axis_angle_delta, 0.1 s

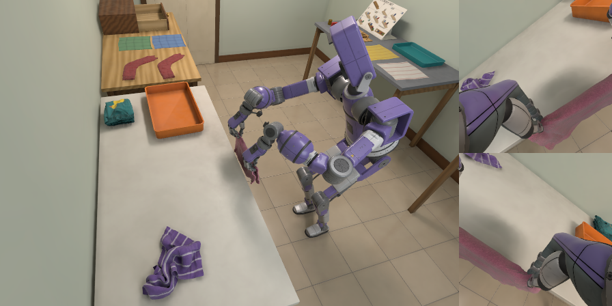R 603 -128 97, -20 0 -98, 98 0 -20, 0, tips 14 34 126, 22 49 125, 8 50 125, -13 47 122. L 603 85 97, -20 0 -98, -98 0 20, 0, tips 15 -37 125, 21 -51 126, 2 -49 125, -12 -47 122. Base. Camera 991 858 1034, -23 -66 -71, -96 28 5

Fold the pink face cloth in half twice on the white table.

right position: 0.8 0.0 -0.3; rotation: -0.06 1.00 0.01 2.2; gripper: 0.0; thumb: 0.6 4.1 -1.9; index: -0.4 -2.2 -1.1; middle: -0.3 -1.1 -0.6; ring: 0.0 0.1 0.0
left position: 0.8 0.0 -0.3; rotation: 0.09 1.00 0.02 2.1; thumb: 0.4 -3.6 -1.7; index: -0.3 2.3 -1.1; middle: 0.2 0.9 -0.5; ring: 0.0 -0.1 0.0
